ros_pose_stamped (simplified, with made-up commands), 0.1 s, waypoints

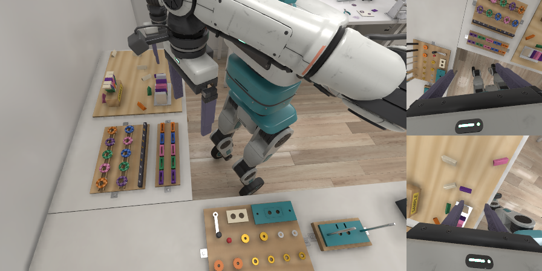R 288 -380 971, 1 1 -100, -98 18 0, 62. L 422 123 1168, 0 0 -100, 0 -100 0, 128. Base. Camera 572 408 1532, -31 -47 -83, -85 52 2
right_pose: {position: {x: 0.2876, y: -0.3804, z: 0.9707}, orientation: {x: -0.642, y: 0.767, z: 0.001, w: 0.005}}
right_gripper: {position: 0.0623}
left_pose: {position: {x: 0.4225, y: 0.1230, z: 1.1680}, orientation: {x: 1.000, y: 0.000, z: 0.000, w: 0.001}}
left_gripper: {position: 0.1280}
base: {forward: 0.0000, left: 0.0000, turn_left: 0.000}

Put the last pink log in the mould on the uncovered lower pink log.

right_pose: {position: {x: 0.2451, y: -0.4370, z: 0.9499}, orientation: {x: -0.698, y: 0.716, z: -0.001, w: -0.002}}
left_pose: {position: {x: 0.4224, y: 0.1229, z: 1.1680}, orientation: {x: 1.000, y: 0.000, z: 0.001, w: 0.000}}
base: {forward: -0.0001, left: -0.0001, turn_left: -0.001}
